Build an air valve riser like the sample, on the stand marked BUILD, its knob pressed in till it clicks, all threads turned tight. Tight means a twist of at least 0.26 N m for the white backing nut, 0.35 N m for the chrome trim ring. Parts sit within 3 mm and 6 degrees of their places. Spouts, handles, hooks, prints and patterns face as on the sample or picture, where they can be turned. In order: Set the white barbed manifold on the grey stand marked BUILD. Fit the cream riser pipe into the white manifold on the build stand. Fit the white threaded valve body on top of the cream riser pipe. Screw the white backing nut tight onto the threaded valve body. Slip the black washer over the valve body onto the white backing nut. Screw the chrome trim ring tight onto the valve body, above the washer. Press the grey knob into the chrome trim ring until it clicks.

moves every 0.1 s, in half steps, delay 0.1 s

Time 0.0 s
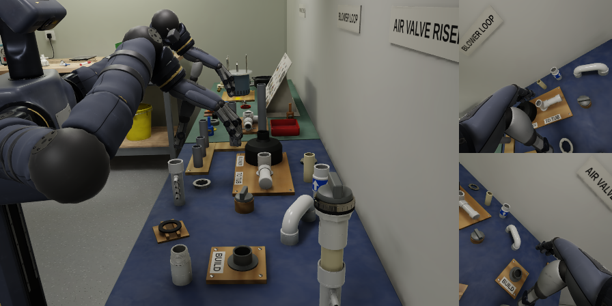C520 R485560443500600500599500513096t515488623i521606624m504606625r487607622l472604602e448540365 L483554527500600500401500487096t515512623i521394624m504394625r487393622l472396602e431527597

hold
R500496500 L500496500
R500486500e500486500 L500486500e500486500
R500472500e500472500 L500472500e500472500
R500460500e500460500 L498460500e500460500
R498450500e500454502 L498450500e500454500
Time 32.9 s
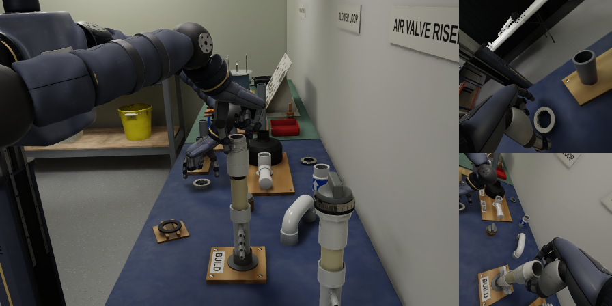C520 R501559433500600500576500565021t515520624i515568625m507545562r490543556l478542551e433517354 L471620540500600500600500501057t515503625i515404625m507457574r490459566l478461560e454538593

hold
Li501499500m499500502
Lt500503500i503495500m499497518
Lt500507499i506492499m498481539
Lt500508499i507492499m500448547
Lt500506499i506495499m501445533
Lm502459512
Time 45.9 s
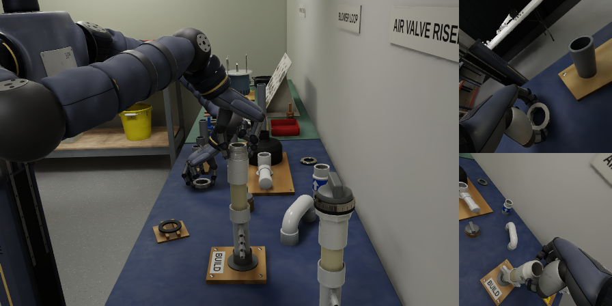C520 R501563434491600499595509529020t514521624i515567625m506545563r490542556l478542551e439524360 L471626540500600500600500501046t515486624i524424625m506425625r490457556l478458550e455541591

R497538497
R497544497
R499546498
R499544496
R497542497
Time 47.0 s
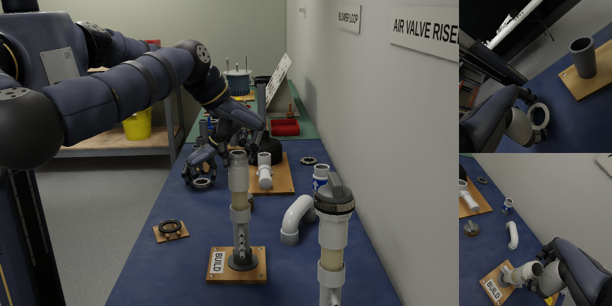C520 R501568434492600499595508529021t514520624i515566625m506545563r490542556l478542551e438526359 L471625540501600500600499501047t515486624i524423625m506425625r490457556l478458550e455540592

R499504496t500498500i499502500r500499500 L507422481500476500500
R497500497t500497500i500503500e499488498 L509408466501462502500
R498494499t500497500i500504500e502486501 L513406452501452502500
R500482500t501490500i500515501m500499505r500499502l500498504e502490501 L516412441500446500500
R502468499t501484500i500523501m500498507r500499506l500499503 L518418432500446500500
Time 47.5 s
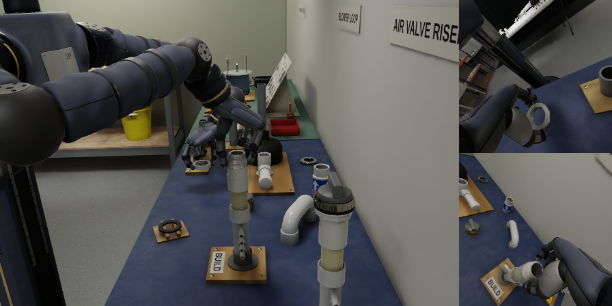C520 R501567433490599499595510529027t513515624i515571625m506545563r490542556l478542551e439524359 L473604532500600500595500532047t515486624i524423625m506425625r490457556l478458550e453533595

R500456500t501487500i500519501m500498508r500499505l501498506 L520426425500446500500
R499452498t501493500m500500506l501499504 L523430421500446500500e519480488
R502470487513502502500m500501505r500500502l500500503 L522436417498446501500e523478485
R505496476529506506500r500500502l500500502 L523440414498446501500
R506518465545508510500r500500502 L524442410500446500500
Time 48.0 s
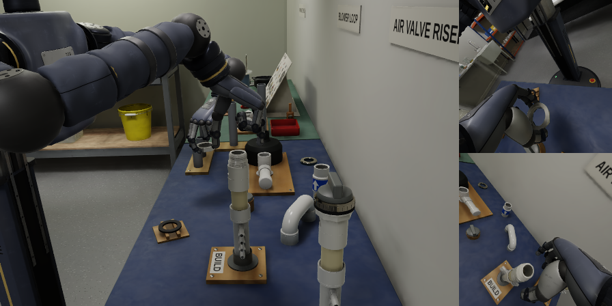C520 R501557433490599502595509529051t515501625i515592626m506543572r490540562l478539557e438521358 L479586514500600500571500571047t515486624i524423625m506425625r490457556l478458550e457529593

R507526458558510512500r500500502 L525444407500446500500
R506534455566510512500r500500502l501500501 L525448407500444500500
R506536457566510512500r500500502 L525452407500444500500
R505538461565510510500 L525456407499446498500
R506538465565510510500 L527458405498446499500e543466446
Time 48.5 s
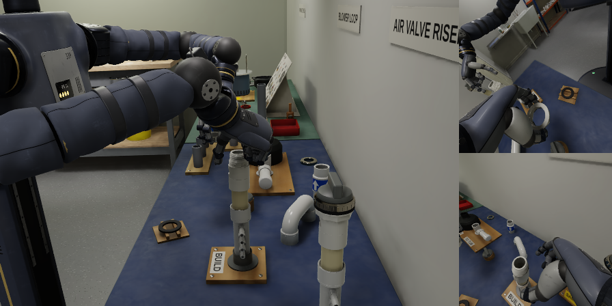C520 R502564424481583552597506525051t515501625i515592626m506544574r490540565l479539559e421533349 L485571489500600501527499596047t515486624i524423625m506425625r490457556l478458550e466525584

R506536469565508510500e475536499 L526460403498446501500e544464435
R503534474565508508500e470564513 L528462402500444500500
R503530480554508505500 L528466402499444498500
R497528490539504505500 L527468400499444498500
R499512498521502502500 L527474400500446500500
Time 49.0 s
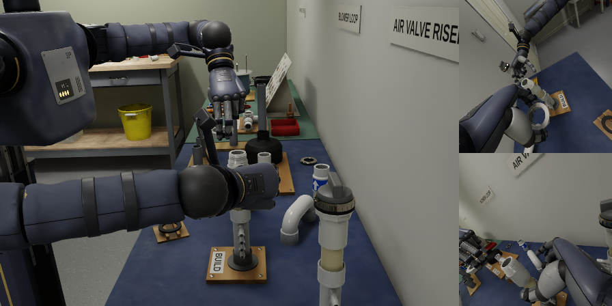C520 R504572417483537591598501519051t515501625i515592626m506544574r490540566l479539559e411552352 L493559460500600500472500596047t515486624i524423625m506425625r490457556l478458550e480514560

L530480402500446500500
L526488411499444498500
L521496423501446498500
L515510446501456498500e504488420
L511518468499468498500
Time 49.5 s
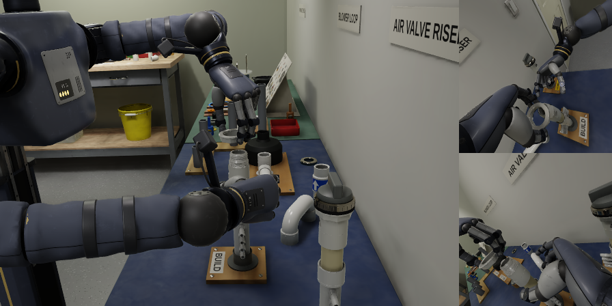C520 R504573417483531594598500518051t515501625i515592626m506544574r490540566l479539559e411553352 L499555437500600500433500574046t515486624i524423625m506425625r490457556l478458550e485509537

L507512488499482498500
L501506498500494500500
hold
hold
hold
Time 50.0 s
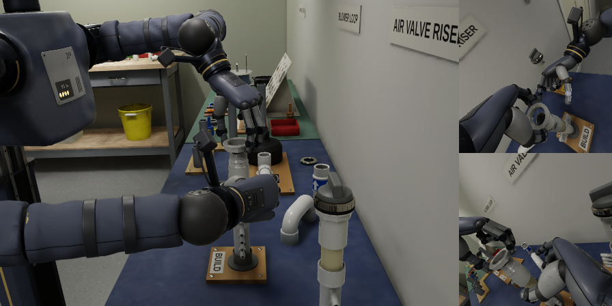C520 R504573417483531593598500518051t515501625i515592626m506544574r490540566l479539559e411553352 L501558433500600500423500563046t515486624i524423625m506425625r490457556l478458550e485509530

hold
R500500500 L499498502
L497498503
hold
hold
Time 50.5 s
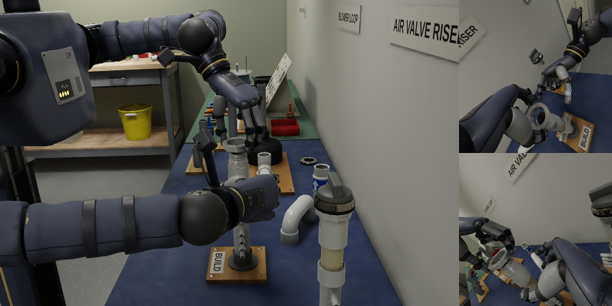C520 R504573417483531593598500518051t515501625i515592626m506544574r490540566l479539559e411553352 L500558433500600500423500563046t515486624i524423625m506425625r490457556l478458550e485509530

hold
hold
Rm500500501
Rt500497500i502504500m499501512
Rt500492500i505509500m498514535
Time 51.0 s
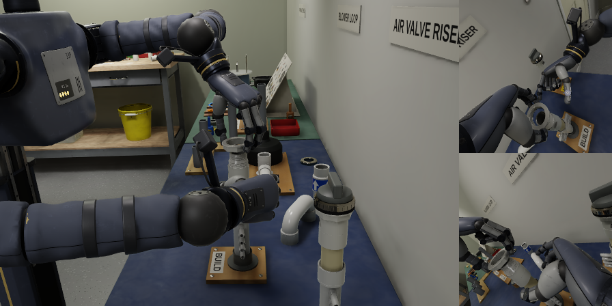C520 R504573417483531593598500518051t515501625i515592626m506544575r490540566l479539559e411553352 L500558433500600500423500563046t515486624i524423625m506425625r490457556l478458550e485509530

Rt500488499i506511499m499537547
Rt500490498i507509498m501557537
Rm502549517
Rm501529502
Rm500511499
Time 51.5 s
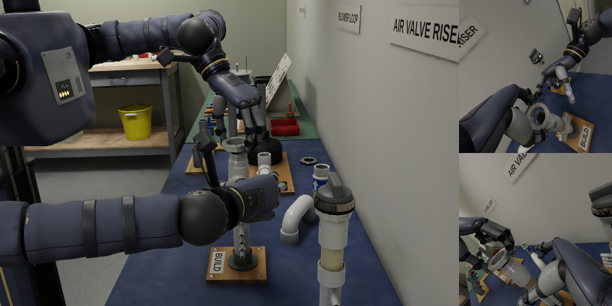C520 R504573417483531593598500518096t515489623i523602625m506600626r490540566l479539559e411553352 L500558433500600500423500563046t515486624i524423625m506425625r490457556l478458550e485509530

Rt500499500
hold
hold
hold
hold
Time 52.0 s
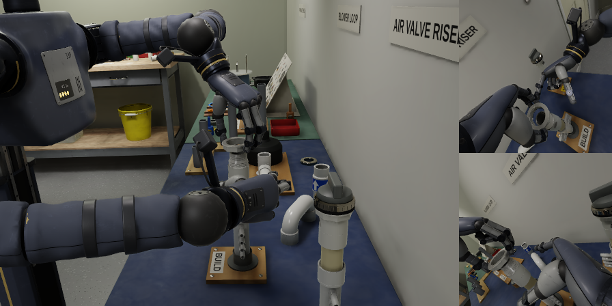C520 R504573417483531593598500518096t515488623i523602626m506606625r490540566l479539559e411553352 L500558433500600500423500563046t515486624i524423625m506425625r490457556l478458550e485509530

R496506516t500508501i500494500m500491500
R493510533t500512501i500491500m500488500
R492514544t500512501m500488500
R492514544t500513500i500491499m500488500
R493512540t500513500i500490499m500488500
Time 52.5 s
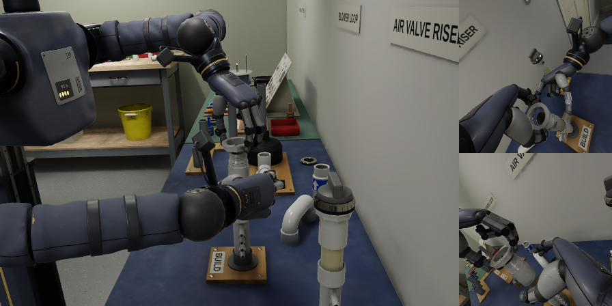C520 R503575424483531593598500518078t515500624i523593626m506594625r490540566l479539559e411555353 L500558433500600500423500563046t515486624i524423625m506425625r490457556l478458550e485509530

R494510535t500504500i500499500m500498500
R495508524t500513499i500495500m500494499r500500499l500500499
R496506516t500501500i500498500m500499500r500500501l500500501
R498504507t501512500i500491500m500493500r500500499l500500499
Rt500498500i500498500m500498500r500500501l500500501
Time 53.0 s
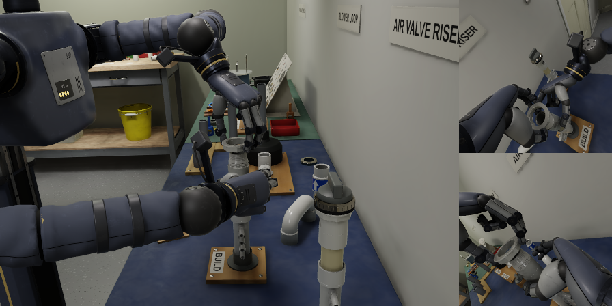C520 R501577431483531593598500518056t515513624i523584625m506584625r490540566l479539559e411557355 L500558433500600500423500563046t515486624i524423625m506425625r490457556l478458550e485509530

Rt500498500m500499500
Lt500487499
Rt500504500i500496500m500496500
Rt500505500
Ri500495500m500495500
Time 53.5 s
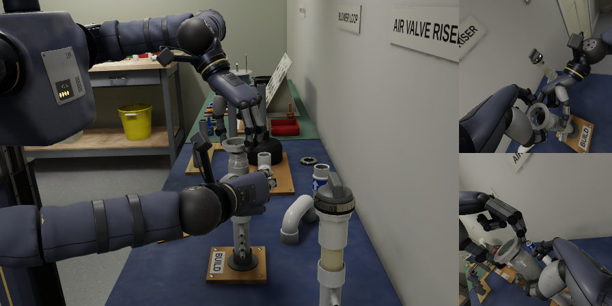C520 R501578431483531593598500518049t515515624i523579625m506579625r490540566l479539560e411557355 L500558433500600500423500563047t515486624i524424625m506425625r490457556l478458550e485509530

Rt500504500i500495500m500496500
Rt500504500i500495500m500496500
Ri500495500m500496500
Rt500504500i500495500m500496500
Rt500499500i501500500m501496500
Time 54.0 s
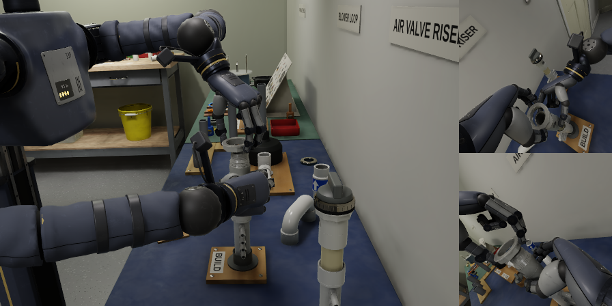C520 R501578431483531593598500518039t515519624i523573626m506573625r490540566l479539560e411557355 L500558433500600500423500563047t515486624i524424625m506425625r490457556l478458550e485509530

Ri500501500m501496500
Rt500504500i500498500m500499500
Rt500511498i499494499m500498499r500500498l500500498
Rt501516497i499492498m499496498r500500497l501500497
Rt501516497i499492498m500494498
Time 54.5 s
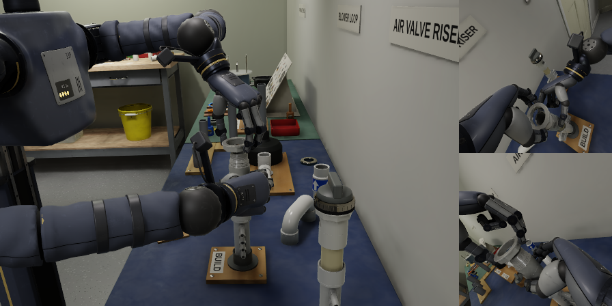C520 R501578431483531593598500518037t515520624i524572626m506572625r490540565l478539559e411557355 L500558433500600500423500563047t515486624i524424625m506425625r490457556l478458550e485509530

Rm500493498r500500497l501501497
Rr500500497
Rl500500498
Ri500492499r500500497l500500498 Lt501488499i500506500m499505499
hold
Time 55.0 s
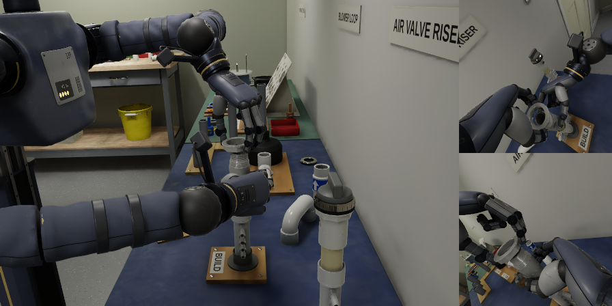C520 R501578431483531593598500518036t515520624i524572625m506572625r490540561l479540555e411557355 L500558433500600500423500563047t515486625i524423625m506425625r490457556l478458550e485509530

Rr500501497l500501498
Lm500505499
Rr500501498l500501498 Lt501489499i499506499
Lt501490499i499505499m500504499
hold
Rr499501499l500501499
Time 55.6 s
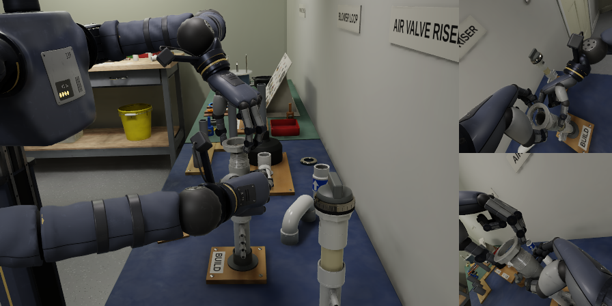C520 R501578431483531593598500518036t515520624i524571626m507572625r490541557l478541552e411557355 L500558433500600500423500563047t515486625i524423625m506425625r490457556l478458550e485509530

L502502501t501488498i500506499m500505499
L503502503t501487498i500507499m500506499
Rr500501499 L506506505t501486498
L503508503i499507499
L502510501t501487498
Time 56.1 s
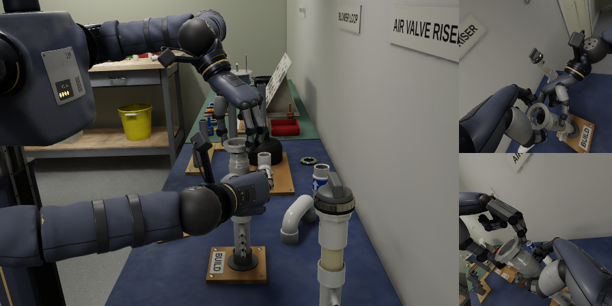C520 R501578431483531593598500518036t515520624i524571626m507572625r490542556l478542551e411557355 L501559433500600500423500563046t515486624i524423625m506425625r490457556l478458550e485510531

L501512502
L501514502
L500516500t501488499
L500516500
L498514501
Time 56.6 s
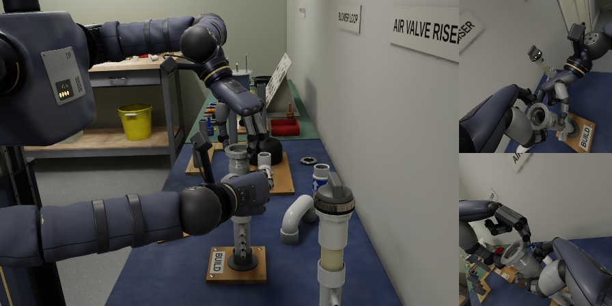C520 R501578431483531593598500518036t515520624i524571626m507572625r490543556l478542551e411557355 L501562434500600500423500563047t515486624i524423625m506425625r490457556l478458550e485512531

L498512501
L500510500500502500500
L500506500500514500500
L500500500500532500500
Rt502515497r500501500 L500502500500552500500t501489499i499505500m500504499e500504527
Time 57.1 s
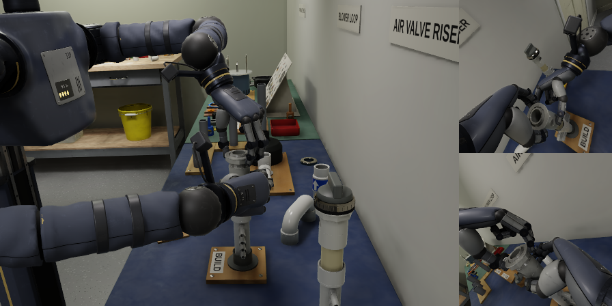C520 R501578431483531593598500518036t515520624i524571626m507571625r490543556l478542551e411557355 L501565434500600500428500569046t516486624i524424625m506425625r490457556l478458550e485514532

L500502500500568500500t500489499
L501502502500576500500
L502502499500574500500
L502500499498550501500i500505499m501504499
R501498502500498500500
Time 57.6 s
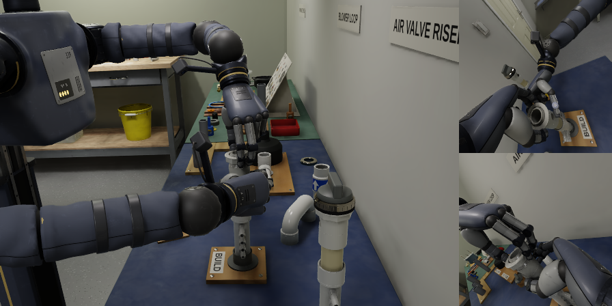C520 R501578431483531594598500518036t516520624i524571626m507571625r490543556l478542551e411557355 L501565433500600500480500598047t516486624i523424626m506425625r490457556l478458550e485518536

R499498502 L498500501500504500500
L498500501
Rt502519496i499491498m499493498 Lt499491499i500504500m500503499
R500502500t504531491i498484496m499487496r500499501l501499501 L500500500t500496500i500501500m500501500
R500504500t505543483i497478493m499481493 L500498500t500501500i500499500m500499500
L499490502489500499500t500502500i500498500m500498500
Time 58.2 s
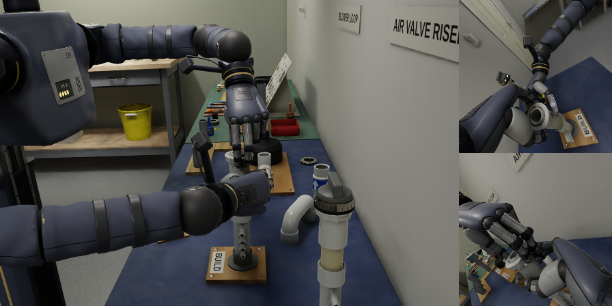C520 R501578431482531593598500519035t516521624i524571625m506571625r490543556l478542551e412557355 L501565433500600499485501599048t516487624i524423625m506425625r490457556l478458550e485518536

Rt505543482i497477493m499480493r500501499l500500499 L501482504478498496500t500503500i500497500m500497500
R499504502t505543482 L524482491471490494500t500504500i500496500m500496500
R499504502 L547488474471480494500t500506500i500492500m500490500r500502503l500501501
L550494458480476497500t499504500m500492500r500502506l501502505e502504479
Re501496498 L535498448493476498500t499499500r501502506l500502504e504492455
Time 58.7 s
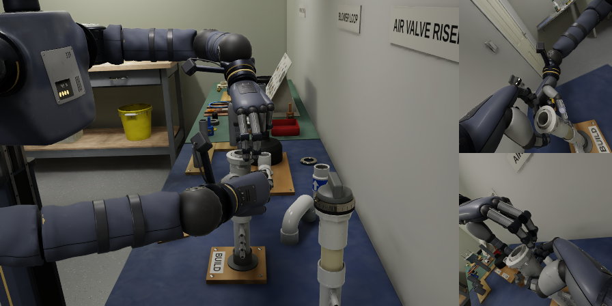C520 R501578431483531593598500518034t517522624i523571625m505571625r490543556l478541551e411557355 L508561430505598480475521595068t515499624i524416625m506416626r490459557l478459551e485522539

L509500443499474498500t501495501r500500503l501502506e503492445
L482500447500474500500t505494501r500500502e501490448
L459500466498474501500t509494501r500500502l501500504
L447500488500472500500t511498501l500500502
Rt503545481i498479493 L451500518500472500500t509504500r500500502l500500502
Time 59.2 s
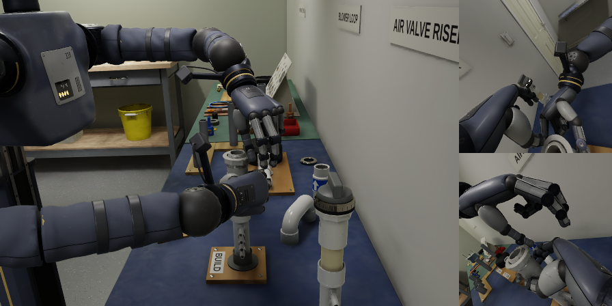C520 R501578432482531593598499519034t516520625i523570625m505569625r490543556l478541551e412557355 L506561418511597480455523586059t513488624i524414625m506413626r490460563l479461558e485520530

L464502542500472500500t505507500r500500502
L488504558501472502500t501509500r500500502
L511506561502472501500t497509500
L534506553502474499500t494507499e499494532
L550506536502474499500t492504499
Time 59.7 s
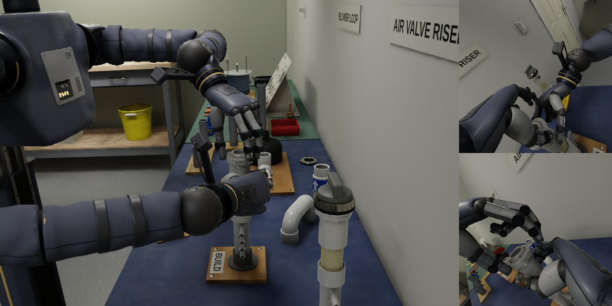C520 R501578432482531593598500519034t517521624i523571626m505570625r490543556l478541551e412557355 L502561430515597483434523572068t523497625i524413625m506413626r490460566l478461560e485521538

L560504512502474499500t491499500
L562504490502474499500t493496500
L544502466500476500500t497494500
Rt502543482i498477493m500481492 L523500452500474500500t501492500
L495498447499474498500t505493501
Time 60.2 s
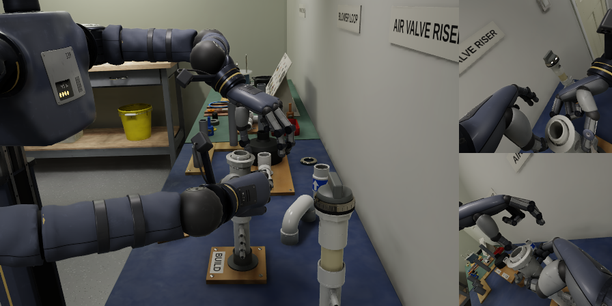C520 R501578431482531593598500519034t516521624i523570625m505570625r490543556l478541551e412557354 L516562430518598488419522555070t507498623i524413625m506413626r490460566l478461560e485522529

L468498453499474498500t509496501
L450496477500474500500t510501501e494494450
L445498504501474502500t508506501e495494470
L453502530501474502500t504510501e499494488
L466504549502474499500t499512500
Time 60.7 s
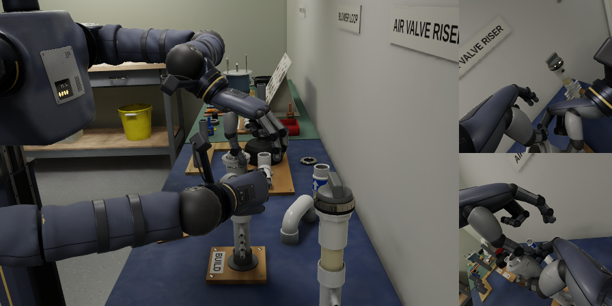C520 R501578432482531593598500519034t515520624i525569625m506570625r490543556l478541551e412557355 L507562425521597491409523534058t521487625i524413625m506413626r490460566l478461560e484521518

L493506560502474499500t495511500
L516508562502474501500t492507499
L538508552502474501500t491500500
L554506534502474499500t491494500
L560504507502474499500t495493500
